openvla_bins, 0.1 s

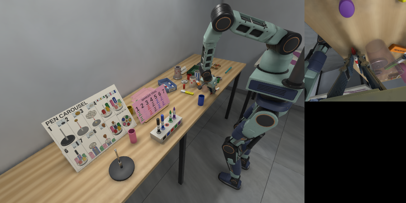R 475 -82 1230, 48 43 77, -66 -41 63, 13. Base. Camera 1491, -8 -80 -60

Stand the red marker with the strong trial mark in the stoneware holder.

128 124 125 128 128 128 1 128 128 128
